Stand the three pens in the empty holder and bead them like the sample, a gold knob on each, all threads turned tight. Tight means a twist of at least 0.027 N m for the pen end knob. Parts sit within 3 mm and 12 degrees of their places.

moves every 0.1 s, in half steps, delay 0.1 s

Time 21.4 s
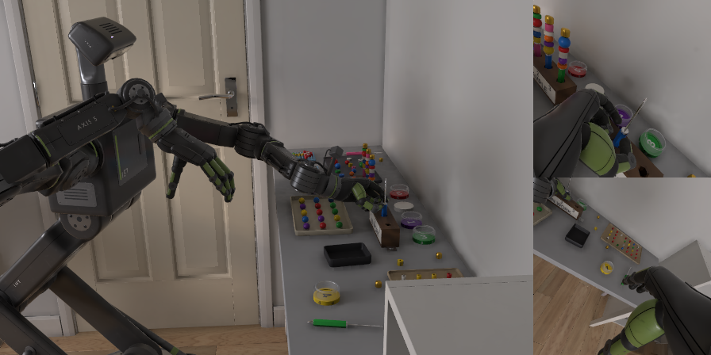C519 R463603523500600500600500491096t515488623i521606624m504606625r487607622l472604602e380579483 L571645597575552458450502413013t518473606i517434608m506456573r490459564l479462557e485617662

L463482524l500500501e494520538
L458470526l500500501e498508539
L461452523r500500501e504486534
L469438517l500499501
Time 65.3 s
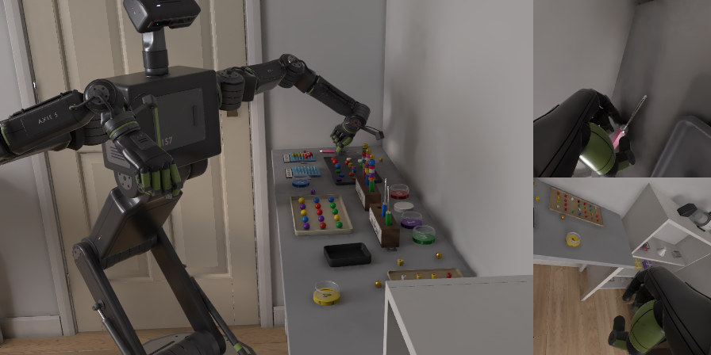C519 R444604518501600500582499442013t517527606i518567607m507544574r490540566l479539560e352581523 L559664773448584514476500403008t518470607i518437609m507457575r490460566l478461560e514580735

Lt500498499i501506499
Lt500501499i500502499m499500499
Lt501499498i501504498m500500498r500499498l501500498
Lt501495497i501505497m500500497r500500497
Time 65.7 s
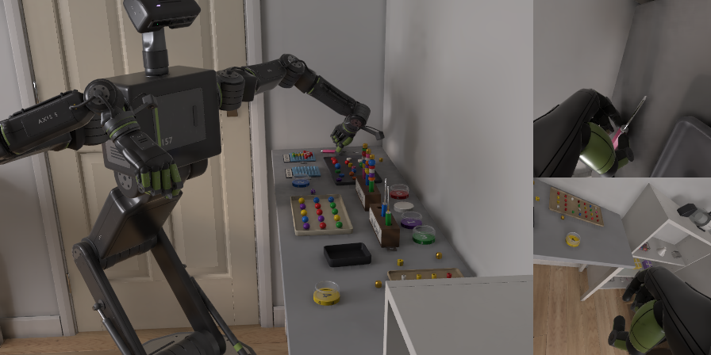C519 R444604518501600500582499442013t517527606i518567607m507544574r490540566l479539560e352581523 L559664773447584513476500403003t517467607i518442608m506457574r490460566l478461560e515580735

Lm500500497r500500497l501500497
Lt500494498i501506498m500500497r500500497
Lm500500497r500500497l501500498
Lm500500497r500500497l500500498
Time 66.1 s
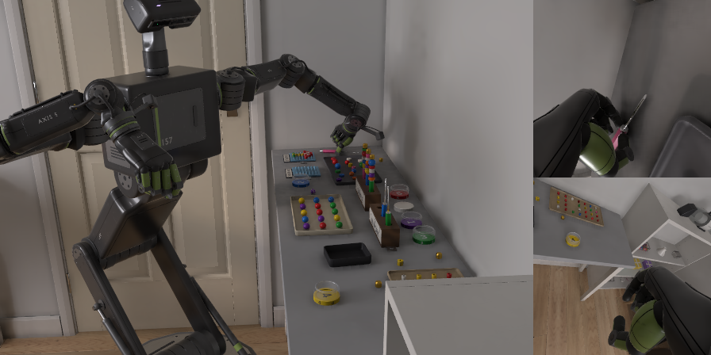C519 R444604518501600500582499442013t517527606i518567607m507544574r490540566l479539560e352581523 L559664773447584513476500403002t518466606i518442607m506457571r490460562l479461557e515580735

Lm500500497r500500497l500500498
hold
L499498498m500500497r500499497l500499498
L499490498e492504508
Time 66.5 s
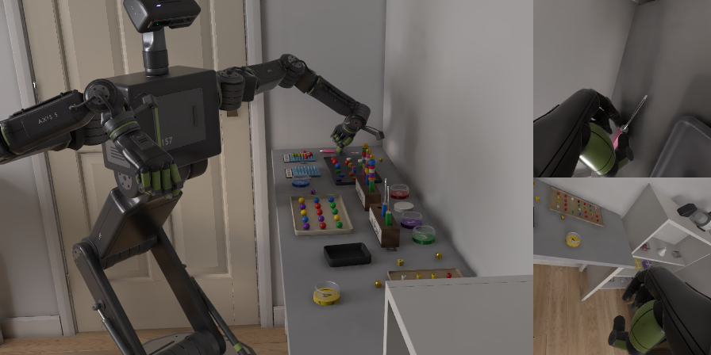C519 R444604518501600500582499442013t517527606i518567607m507544574r490540566l479539560e352581523 L559664773448584513476500403002t518466606i518442608m507457567r490460559l479460554e515580735

L499480498
L499470498t501496498i501504498m500499498r500499499l500499498
L499460498t500498499i500503499r499498500l500499499
L499442496500500500500m500499501l500500501
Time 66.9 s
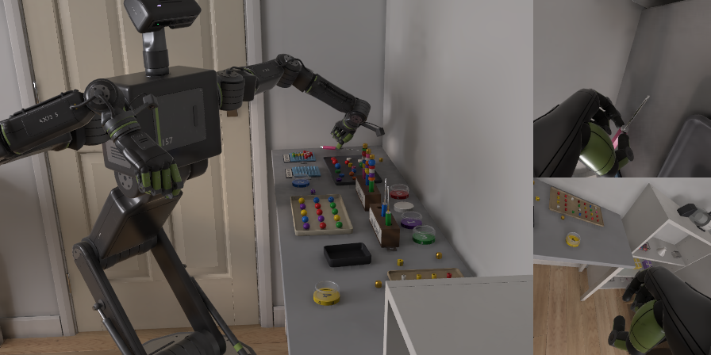C519 R444604518501600500582499442013t517527606i518567607m507544574r490540566l479539560e352581523 L559660772447584513475500403002t518466606i519442608m507456564r490459557l478459552e512580737

L500426485498502500500r500500502
L497424462497506495500i501503498m500500502
L496434437494512490500t501497498i501504497
L495446414491516485500i501505497r500499499l501500499
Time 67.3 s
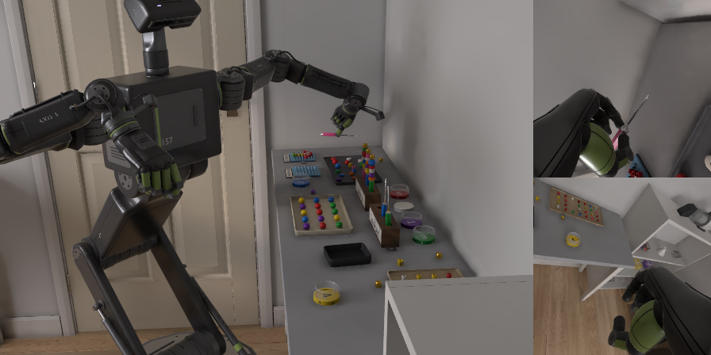C519 R444604518501600500582499442013t517527606i518567607m507544574r490540566l479539560e352581523 L559645767451586514472499404003t518466606i518442608m507456565r490458559l478459553e505576741

L495456400489516485500t501496498m500500498e463498515
L496460394489518485500t500495497i501506497r500499498l500499498e468504512
L496460396489518485500t500494497m500499498e477504509
L496460394490518483500e489496503
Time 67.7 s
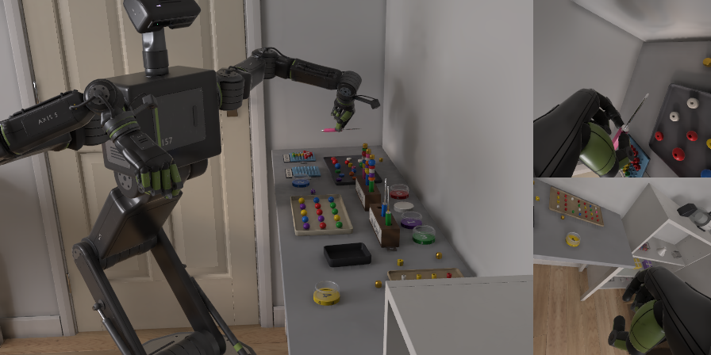C519 R444604518501600500582499442013t517527606i518567607m507544574r490540566l479539560e352581523 L558635746464592513459497409003t518466606i518443608m507456564r490457557l478459552e496575744

L496460394490518483500e496480499
L494460393487520484500m500500499r499499499e503474495
L496460396487518484500e508476494
L496460394487518484500e517476490
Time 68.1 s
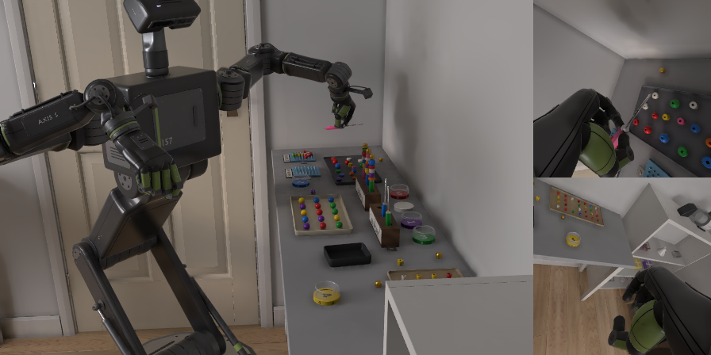C519 R444604518501600500582499442013t517527606i518567607m507544574r490540566l479539560e352581523 L557626723478597510446497416003t518466606i518443608m507455563r490457556l478458551e494572745

L496462396489518485500e524480488
L496462396489520485500e528486487
L495464398489520485500e537502485
L496466402489518485500
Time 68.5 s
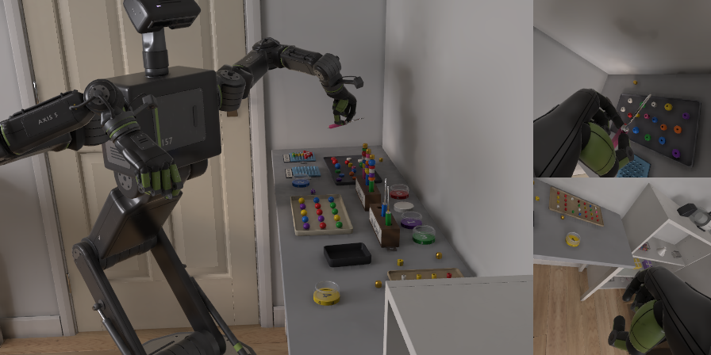C519 R444604518501600500582499442013t517527606i518567607m507544574r490540566l479539560e352581523 L557618700491599505434498425003t518466606i518443608m507455562r489457556l478458551e499567742

L496472410489516487500
L497482423490514491500
L498492427490512491500t500496498i501505497
L496498418487514493500t500498499i501503498m500500501
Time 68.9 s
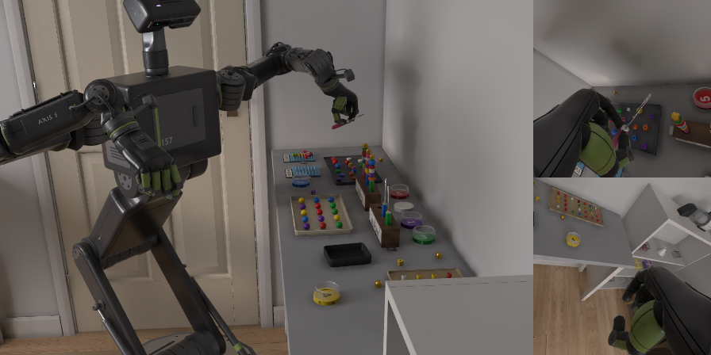C519 R444604518501600500582499442013t517527606i518567607m507544574r490540566l479539560e352581523 L556613681501600498425500434003t518466606i518443608m507455562r489457556l478458551e509571738

L496500404484518492500t499498499m500500502r500501501l501501501
L498500396482518491500m500501503r500501502l501501502
L498500394483518494500i500503499r500501503
L496500394483518494500m500501502
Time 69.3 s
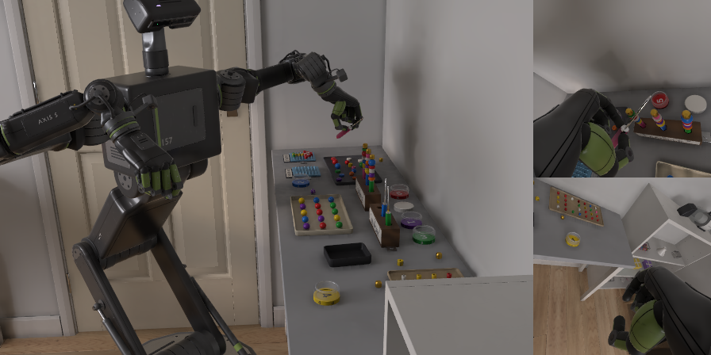C519 R444604518501600500582499442013t517527606i518567607m507544574r490540566l479539560e352581523 L555613660507599486417497444003t518466606i519442608m507456565r490458557l478459552e522577729

L496500394481518493500
L496500396481520493500
L498500396481520493500
L496500394482518491500e541528430
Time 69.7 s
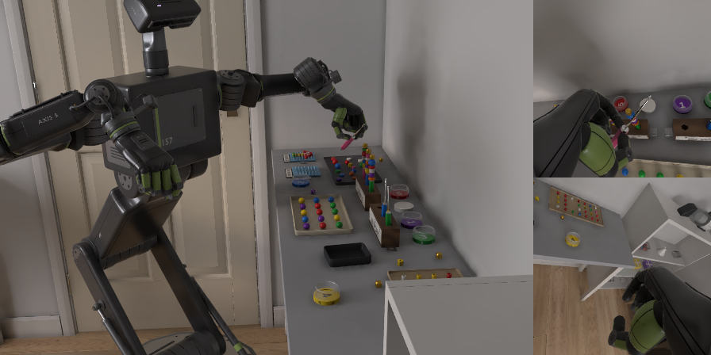C519 R444604518501600500582499442013t517527606i518567607m507544574r490540566l479539560e352581523 L554613635508595471410495457002t517466606i518442608m507456566r490458559l478459553e535586713

L496500396482518491500i501504498l500500501e533522428
L498500394480518491500
L498500396479518493500t501498499
L495500398481520493500t501497499m500499499r500500499l501500499
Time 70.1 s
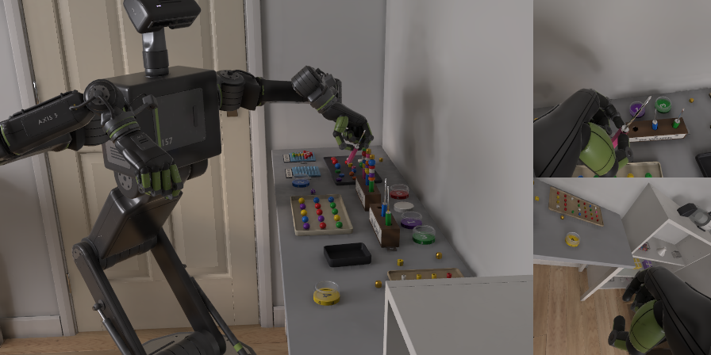C519 R444604518501600500582499442013t517527606i518567607m507544574r490540566l479539560e352581523 L554613611509590457404495471002t517466606i519442608m507456566r490458559l478459554e543592697

L497500398482520491500t501496498i501505497m500499498r500500498
L498500404484516492500i501506497r500499498l500499498
L499500417485514494500t500495498m500500498r500499498
L499500440487512495500i501506497e502510469
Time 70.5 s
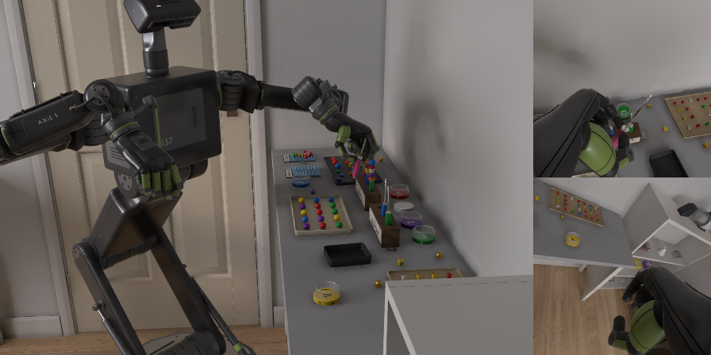C519 R444604518501600500582499442013t517527606i518567607m507544574r490540566l479539560e352581523 L553613588506583445401498485003t518466606i519443608m507455564r490457557l478459552e546597682

L499500465491508496500l500500499e501500482
L500498485r500500499e500502492
Lt500497498i500504497
Lt500498499i500503498r500500501l501500501
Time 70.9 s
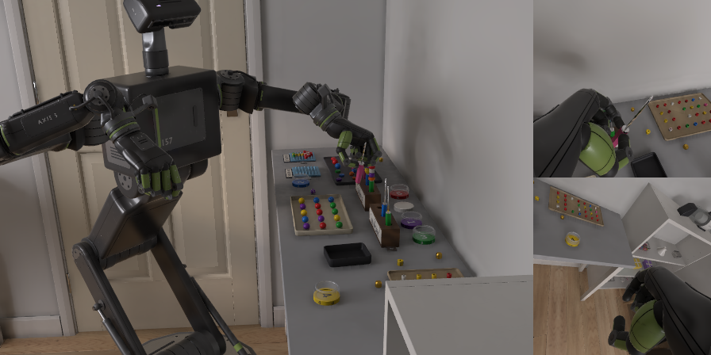C519 R444604518501600500582499442013t517527606i518567607m507544574r490540566l479539560e352581523 L553613580505580440401499490003t518466606i519443608m507455563r490457556l478458551e546599676

Lm500500502
Lr500501502l501501502
Lm500500503r500501502
L499498504
L499498506
